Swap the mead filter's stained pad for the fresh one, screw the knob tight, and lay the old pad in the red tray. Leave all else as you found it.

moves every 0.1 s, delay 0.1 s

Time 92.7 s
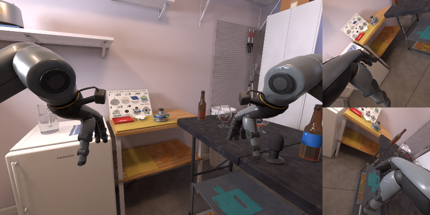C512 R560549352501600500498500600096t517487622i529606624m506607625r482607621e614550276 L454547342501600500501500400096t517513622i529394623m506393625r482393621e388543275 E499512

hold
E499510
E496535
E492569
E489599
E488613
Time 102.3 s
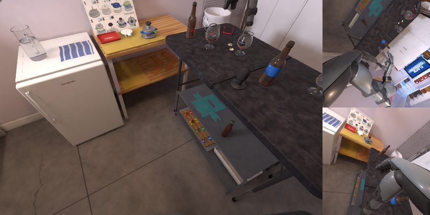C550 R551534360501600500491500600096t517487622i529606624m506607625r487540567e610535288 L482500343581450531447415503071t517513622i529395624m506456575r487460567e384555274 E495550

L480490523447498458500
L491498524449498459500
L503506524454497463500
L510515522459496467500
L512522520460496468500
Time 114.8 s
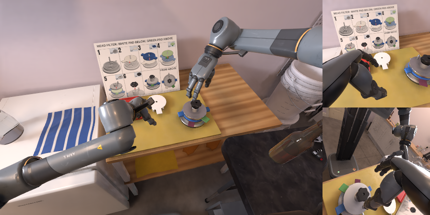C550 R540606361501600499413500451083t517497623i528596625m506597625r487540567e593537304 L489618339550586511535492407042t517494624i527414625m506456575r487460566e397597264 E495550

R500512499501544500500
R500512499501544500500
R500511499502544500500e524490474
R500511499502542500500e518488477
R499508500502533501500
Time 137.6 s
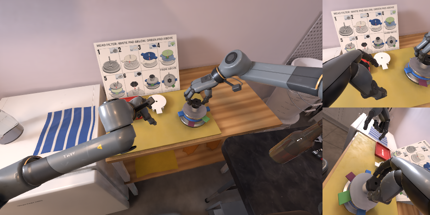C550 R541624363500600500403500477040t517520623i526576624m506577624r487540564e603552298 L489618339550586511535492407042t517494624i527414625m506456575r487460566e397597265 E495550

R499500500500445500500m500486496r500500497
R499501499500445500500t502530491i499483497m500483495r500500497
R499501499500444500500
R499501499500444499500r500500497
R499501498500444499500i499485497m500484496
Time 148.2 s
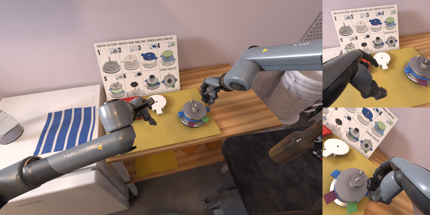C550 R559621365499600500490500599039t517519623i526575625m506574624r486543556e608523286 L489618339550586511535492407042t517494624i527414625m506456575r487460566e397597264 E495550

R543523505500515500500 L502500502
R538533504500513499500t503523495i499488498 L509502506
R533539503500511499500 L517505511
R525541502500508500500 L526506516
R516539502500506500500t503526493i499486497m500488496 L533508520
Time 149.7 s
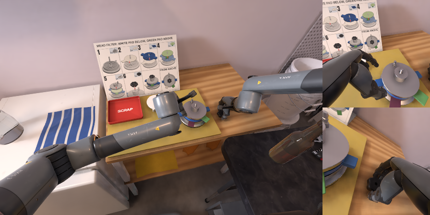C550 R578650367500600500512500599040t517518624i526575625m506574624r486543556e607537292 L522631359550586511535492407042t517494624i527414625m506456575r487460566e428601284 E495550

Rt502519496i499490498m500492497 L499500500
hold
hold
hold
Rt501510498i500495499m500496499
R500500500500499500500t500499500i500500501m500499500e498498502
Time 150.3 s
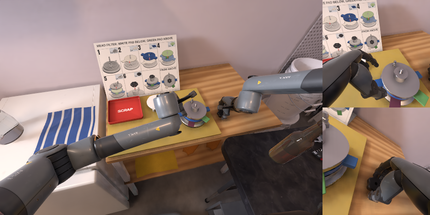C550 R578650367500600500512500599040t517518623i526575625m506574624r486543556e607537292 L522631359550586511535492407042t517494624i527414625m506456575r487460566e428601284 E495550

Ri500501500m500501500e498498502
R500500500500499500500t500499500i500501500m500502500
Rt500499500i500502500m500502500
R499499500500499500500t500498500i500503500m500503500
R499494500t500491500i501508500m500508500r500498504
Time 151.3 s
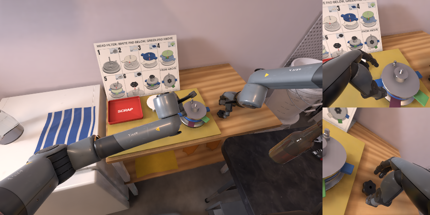C550 R577638367500600500510500600064t517506624i527587625m506587624r487541564e609531288 L522631359551586511535492407042t517494624i527414625m506456575r487460566e429601284 E495550

R482471500500499500500
R475478501500498500500r500499501
R470490501499497500500
R467500501499496500500
R473505501500497500500
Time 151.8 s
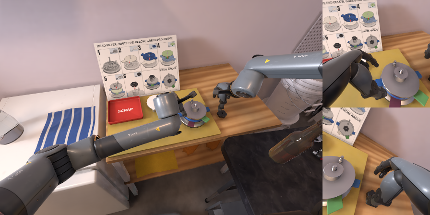C550 R564629367500600500506500600064t517506624i527587625m506587624r487540566e607528289 L522631359550586511535492407042t517494624i527414625m506456575r487460566e429601284 E495550

R482504500500498500500
R491502500
hold
hold
hold
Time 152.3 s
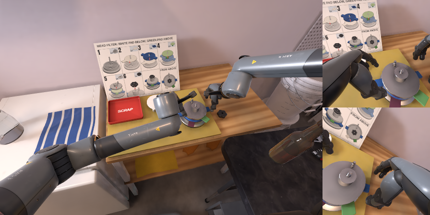C550 R559630368500600500504500600064t517506624i527587625m506587624r487540566e605529292 L522631359550586511535492407042t517494624i527414625m506456575r487460566e428601284 E495550

R500507499t500503500i500498500m500497500 L498507499t500498500i500503500
R500515499t500508500i499493500m500492500 L497515498t500493500i499509500e497502497
R500520500t500512500i499489500m500488500 L497520498t500490500i499512500
R500521500t500511500i499489500m500488500 L497521499t500491500i499512500
R499517500t500510500i499488500m500488500 L499517499t500492500i499512500
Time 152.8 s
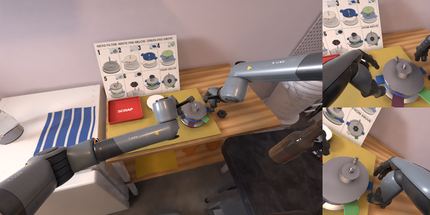C550 R559638367500600499504501600043t517517624i526577625m506575624r487540566e604533295 L521639358550586511535492407028t517485624i526426625m506456575r487460566e428602282 E495550

R500510500t500509500i499487500m500488500 L500510500t500493500i499512500
R500504499t500509500i499487500m500488500 L500505499t500492500i499512500
R500501499t500510500i499493499m500493500 Lt500490500i500505500
Rt500510500i500496499m500495500 Lt500488500i500500499
Rt501504498i500495498m500499499 Lt500496499i500503499
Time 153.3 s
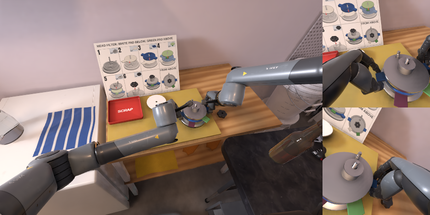C550 R559641367500600500504500600018t516528624i525564625m506561624r487540566e603534296 L521642358551586511535492407011t517474624i525437625m506456575r487460566e428603281 E495550

R500499500t502514495i499488497m500494497r500501498 L500499500t501491497i499515495m500500498r500499499
R500495501t502515494i499487496r500500497e500496499 L500495501t502481493i498528489m500500497r500500497
R500489501t502514496r500500497e501493497 L500489501t503471489i497533484
R500481500t502516495i499486496m500497499r500500497e504490493 L499481500t504470488i498530485m500500497r500500497
R501474499t503519493i499485495m500497498r500500497e505487490 L499475499t504468488i497530485m500500497r500500497
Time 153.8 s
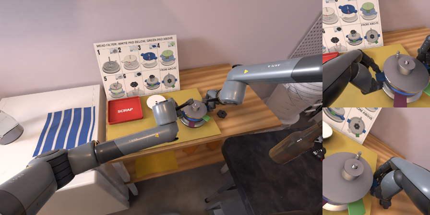C550 R559637367500600500504500600013t516529623i525564625m506555622r487540563e604532294 L521638358551586511535491407009t516473623i525440625m506456572r487460563e428602281 E495550

R501471499t504523492i499484495m500496498r500500497e505486489 L499472499m500500497r500500497
R501471500t504525490i498482493m500496497r500500497e506486488 L499472499i497531484m500500497r500500497
R498473499500500500500t504526490i498481493m500496498 L497473498
R494476497t504528489i498477492m500494499r500501498 L492476496m500500497r500499497
R482483491m500496499r500501498 L480484490e480496496
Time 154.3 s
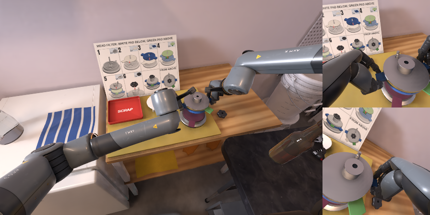C550 R557623366500600500504500600009t516531622i525564625m506549619r487541559e606525289 L519624358550586511535492407009t516473623i525440625m506456567r487460559e426599284 E495550

R469490485 L467491484m500500497e468499487
R459496480t504525491i498479493m500499500r500501499 L458497479r500499499e461502478
R455500477t504522492i498481493m500501501r500501499 L454500477e459501473
R455503477t504519494i498482494m500502502r500501499 L454503477m500499499r500499499e459498469
R457506478t503516495i499484495m500503502 L456506478e460496466
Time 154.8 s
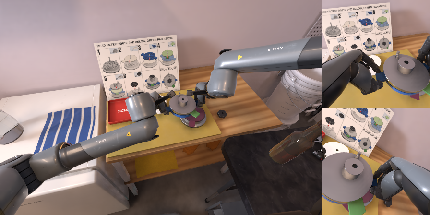C550 R534622355500600500504500600009t516531623i525564626m506549620r486542556e599524295 L496623346551585512535492407009t516473623i525440625m506456564r487458557e407599272 E495550

R459513478t503514496i499485495 L458513479e464495464
R461521479t503513497i499486496m500503501 L460521480e468494462
R462525480t502511497 L461525481e471493461
R464525482500500501500t502512497i499486496 L464526482e475491464
R472521485t502514496 L473521486
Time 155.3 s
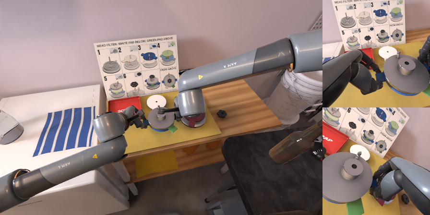C550 R515632346500600500504500600012t517528624i525563626m506553622r486543556e583530308 L477633337550586512535492407009t515473623i525440625m506455564r486458556e390596252 E495550

R482514490t502516496 L482513490
R492506495t503517495i499486495m500499499 L492506495
R498502498 L498501498
Rm500499500 Lt506469488r500499500
Rt503518495i499485495m500499500
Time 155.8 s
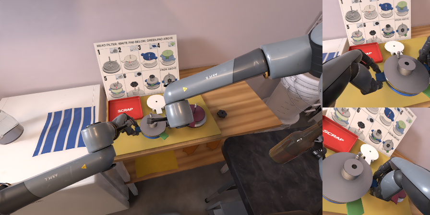C550 R510636343500600500504500600012t516529624i525563626m506552621r486543556e578533311 L472637334550586512535492407009t515473623i525440625m506455564r486458556e387594247 E495550

R500500499t503519494 L500500499
R500504499 L500505499
R500510499 L500510499
R500518500t503517495 L500518499
R500523500 L500523500
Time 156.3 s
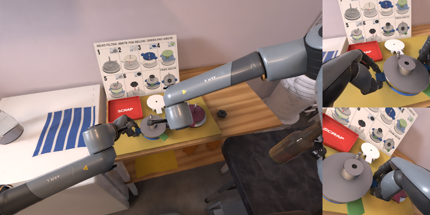C550 R510641343500600500504500600011t516529623i525563626m506551621r486543556e577537312 L472642334550586512535492407009t516473623i525440625m506455564r486457556e388596246 E495550

R500523499 L500523500
R499519499 L500519499
R499511499 L500512499
R500505499 L500505499
L500504499
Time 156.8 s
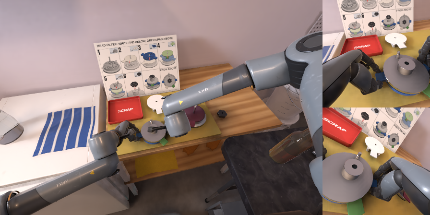C550 R510649344500600501504499600011t516529623i525563626m506551621r486543556e575542314 L472650335551585512535492407009t516473623i525440625m506455564r486457556e390599244 E495550

hold
hold
Lt506472490i498523490
Lt504488498i499512496m500500501
Rt504516495i499486495 Lt502509503i501485503m500501505r500501503
L501504500t500529502i503469502m500500506r500501505
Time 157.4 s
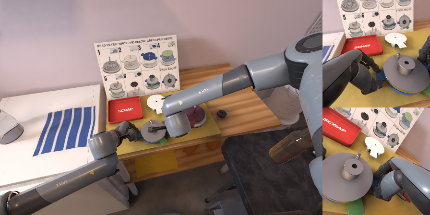C550 R510649344500600501504499600011t516529623i525563626m506551621r486543556e575542314 L472649335551585512535492407013t517474625i525433627m506456567r487458558e390599244 E495550

Lt499538499i504461499m500500506r500502508
Lt500530497i503471498m500500506r500502507
L499505501499500501500t500517496i502480496m500500505r500501505
L499502501i501485495e499497503
Li502485495m500500502r500500501e498497503
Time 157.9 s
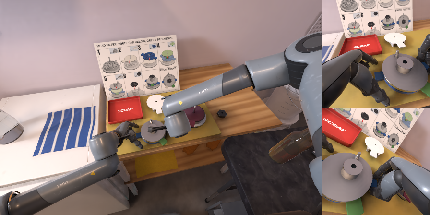C550 R510649344500600501504499600011t517529623i525563625m506551621r486543556e575543314 L472651334550586512535492407071t517512622i529394624m506456574r487459566e390599244 E495550

R500504499t503515496i499487496 Lt500498501i500497499
Rt501506499i500495499 L500495501t500492502i499512502
Rt500499500i500501500 L500489501t500489502i498515503
R500500499i500502500m500501500 L502481501500502500500t500487501i499513501
R500495499t500499500i500503500m500503500 L505474502500505501500t500491500i499511495
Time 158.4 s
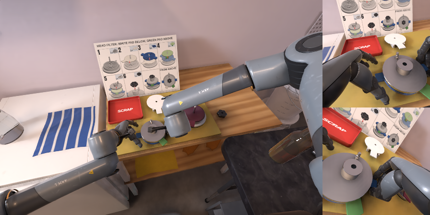C550 R510649344500600501504499600014t516527624i525564625m506551621r486543556e575542314 L473646334550586511534492406056t517503624i528405625m506456575r487460566e389597246 E495550

R502482501t500499500i500503500m500504500 L514469505499513504500i499512490
R505467502t500496500i500504500m500506501r500500501 L525467508499524506500i499513485e496474540
R511454503t501491500i501509500m500516503r500499505 L534468509500532508500t500499496i500509489e501469550
R518448506499499499500t501487500i501512500m500520503 L538472510501536510500t500494491i500504494
R528452510499498499500t500484500i501515499m500523502r500499505 L542481511502539510500t500489484i500502498
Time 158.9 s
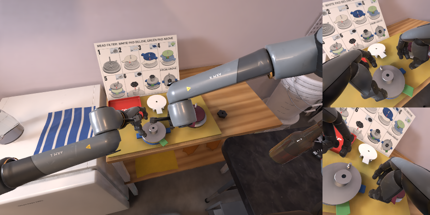C550 R515630345500600500503500600035t517519624i526574625m506568624r487542560e584529308 L486630337539591490489494401038t517494621i527423609m506456575r487460567e389585266 E495550

R537461513500498500500t500486500i501514499m500519501r500499505 L544490511504540509500t500490487i500501500
R547477516500498500500t500492500r500499505e537484467 L545495510506541508500t500495500i500504499m500500499
R556493518500497500500t500498500i500504500m500506500 L545498509507541508500t500504504i500500501
R560501521500497500500 L544499509508541507500t500500499i500501500
R562504521499497500500 L544500509509541505500t501492495i500506499m500500498r500500498
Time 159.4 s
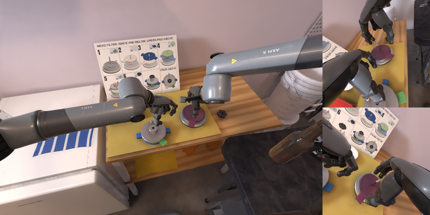C550 R541620354500600500498500600064t517506624i527587625m506587625r487540566e604523290 L509627342511598481424497435030t517487613i527425609m506456574r487460567e406573291 E495550

R562504520500497500500 L543502508509539504500t501485494i499511496m500500497r500500497
R562503520500497499500 L541506507509538502500t500503499i500497500m500500501r500500501
R561502520500497499500 L537511506509536501500t499502498i500495501r500500502
R559503520500497500500 L533516505509532499500t500506499i501492502
R548503516 L525515504507525499500t500502499
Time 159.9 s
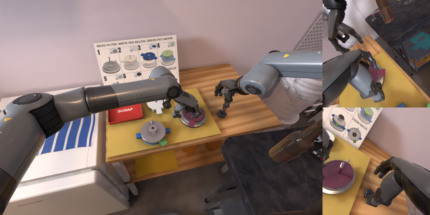C550 R573621364500600499493501600063t517507624i527587625m506587625r487540566e614526277 L530632346499600495400499498025t517482608i526426608m506456575r487460567e432572302 E495550

R533502511501499500500 L517510503505517499500
R517500506 L508505502503509499500
L501502500
L499500500
hold
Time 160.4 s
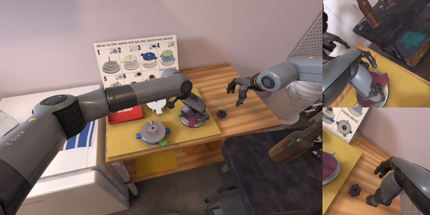C550 R583622367500600500492500600063t517507624i527587625m506587625r487540566e616528275 L535635347500600500401500514027t517484608i527424609m506456575r487460567e440573303 E495550

L500500500500500500500
L501505500
L500512499500499500500
L500517498500498500500
L500520499500498500500
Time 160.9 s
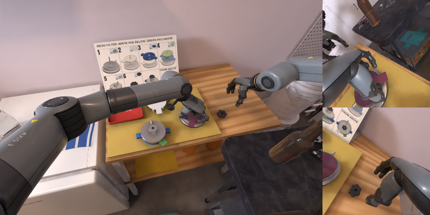C550 R583622367500600500492500600063t517507624i527587625m506587625r487540566e616528275 L535641347500600500401500512027t517484608i527424609m506456575r487460567e440575302 E495550

L500516500
L500510499
L500505499
hold
hold
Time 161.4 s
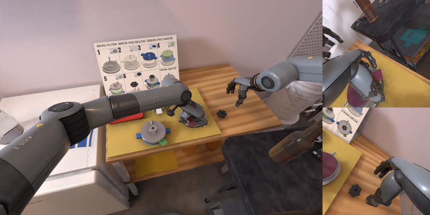C550 R583622367500600500492500600063t517507624i527587625m506587625r487540566e616528275 L535645347500600500401500512027t517484608i527424609m506456575r487460567e442578301 E495550

Lt500498500i500501500
Lt500492500i499507500
Lt500488500i499512500
Lt500489500i499512500
Li499510500
Lt500498500i500502500
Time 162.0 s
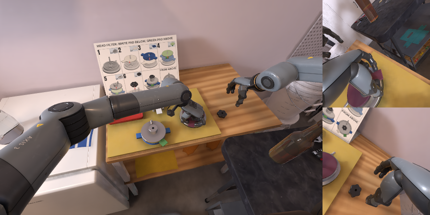C550 R583622367500600500492500600063t517507624i527587625m506587625r487540566e616528275 L535645347500600500401500512011t517473609i526435610m506456575r487460567e441578301 E495550

Lt501504498i500503498m500500499r500500499
Lt501500497i500505496m500500497r500500497
Lt501496497i499508496
L500498500i500506497m500500497r500500497
L500495500t501492497i499510496m500500497r500500497
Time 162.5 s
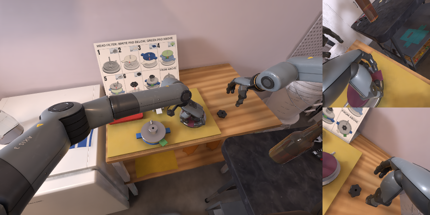C550 R583622367500600500492500600063t517507624i527587625m506587625r487540566e616528275 L535645347500600500401500512012t518475608i525437609m506456572r487460564e441578301 E495550

L499487500t501492497i499511496m500500497r500500497
L499479500m500500497r500500497
L500472500m500500497r500500497e493485505
L500468500
L500465500t501492496m500500497r500499498
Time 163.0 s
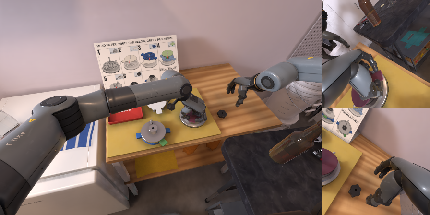C550 R583622367500600500492500600063t517507624i527587625m506587625r487540566e616528275 L535631347500600500401500512012t517474609i525437610m506456567r487459559e438572303 E495550

L500465499
L495469498500498500500m500500497r500499498
L487476495500496500500
L473486491500493500500e464492495
L461496486500490500500e454495490
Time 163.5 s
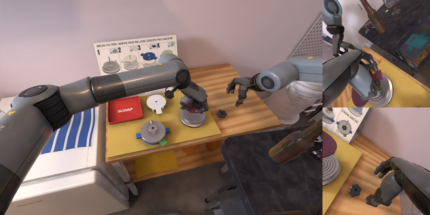C550 R583622367500600500492500600063t517507624i527587625m506587625r487540566e616528275 L529618345500600501400500506012t517474609i525437610m506456564r487458557e428566303 E495550

L453502482500489500500e446499482
L451504480499488500500e447500477
L451505481499488500500e450499473
L452505481499488500500e452497469
L452505481500488500500
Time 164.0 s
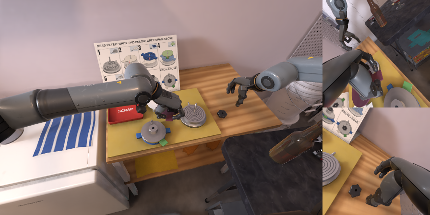C550 R583622367500600500492500600063t517507624i527587625m506587625r487540566e616528275 L503620335500600500401500483012t517474608i525437610m506456564r487458557e400565290 E495550

L452505481500487500500
L452509482499488500500
L454513482499489501500
L457520484500489501500
L460527485500490500500
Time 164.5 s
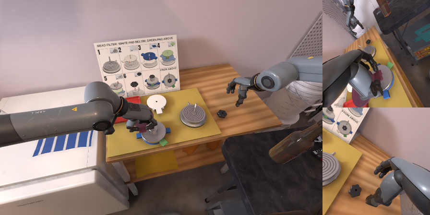C550 R583622367500600500492500600063t517507624i527587625m506587625r487540566e616528275 L475628324500600501409500459012t517474608i525437610m506456564r487458557e381562268 E495550

L462531485499490500500
L463533485499491500500
L470534488500493501500
L480533492500495501500
L490530496500497500500
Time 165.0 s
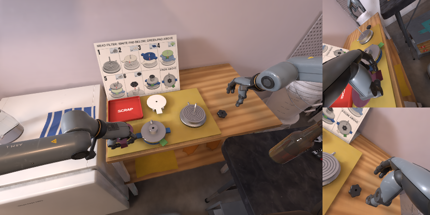C550 R583622367500600500492500600063t517507624i527587625m506587625r487540566e616528275 L461644319500600500415500448012t517474608i525437610m506456564r487458557e375564254 E495550

L497526499
L500518500
L500509500
L500503500
hold
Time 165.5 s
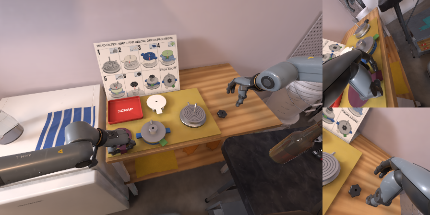C550 R583622367500600500492500600063t517507624i527587625m506587625r487540566e616528275 L460652318500600500415500447012t517474608i525437610m506456564r487458557e376569253 E495550

hold
Lt501494498i499510495m500499500r500499500
L500500500500499500500t501497499i500504498
Lt500501500i500499500m500501500r500501500
L500499500500499500500m500501500r500501500
L500494500t500502500i500498500e499494501
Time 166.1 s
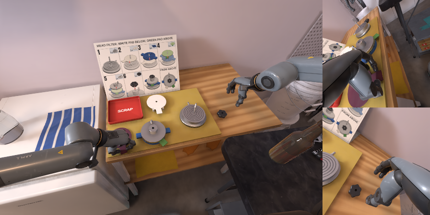C550 R583622367500600500492500600063t517507624i527587625m506587625r487540566e616528275 L460652318500600500416500446012t517475609i525437610m506456564r487458557e376569253 E495550

L500487500t500505500i501493500m500500503r500500502e497489500
L501477502t500509499i501489499m500500506r500501505e497485501
L504471504t500508500i501490499m500501507r500500507e498484504
L510469514500502500500t501504499m500500506r500501506
L518471523500503500500m500500505r500500505
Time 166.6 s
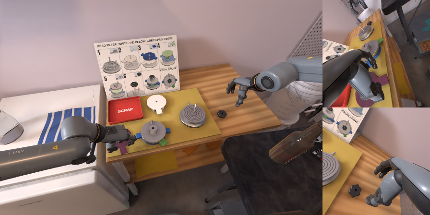C550 R583622367500600500492500600063t517507624i527587625m506587625r487540566e616528276 L462640321500600500415500447027t517484608i527425609m506457571r487459563e376562256 E495550

L524474532500504500500
L527480537500504500500m500500502r500500502
L529488539500504500500
L530494540500504500500m500500501
L531498541500504500500
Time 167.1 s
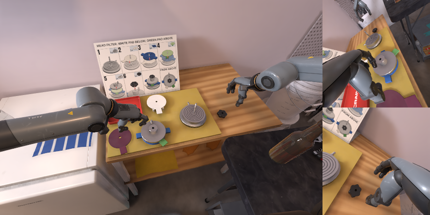C550 R583622367500600500492500600063t517507624i527587625m506587625r487540566e616528275 L476631341500600500412500453027t518484607i527424609m506457574r487460567e386566275 E495550

L531500541500504500500
L530504540501504500500
L528507538501503500500
L524514533501503500500
L520519529501503500500
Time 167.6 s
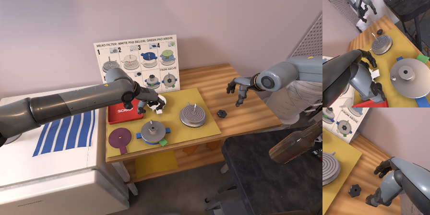C550 R583622367500600500492500600063t517507624i527587625m506587625r487540566e616528275 L491633360500600499409500459027t518484607i527424609m506457575r487460567e406571292 E495550

L515517521
L510512514501501500500
L504507507
hold
hold
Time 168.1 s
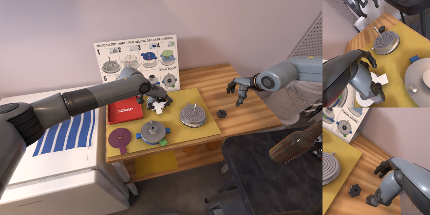C550 R583622367500600500492500600063t517507624i527587625m506587625r487540566e616528275 L497640368500600499408500462027t518484607i527424609m506457575r487460567e415574296 E495550

L499500499
L499501500
L500507501
L500513501e504501501
L501518501500501500500e507504501
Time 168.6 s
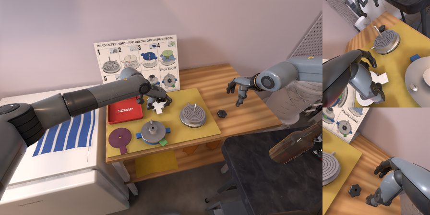C550 R583622367500600500492500600063t517507624i527587625m506587625r487540566e616528275 L497643368500600500408500462027t518484607i527424609m506457575r487460567e416574297 E495550

L500519501
L500516500
L500509500
hold
hold
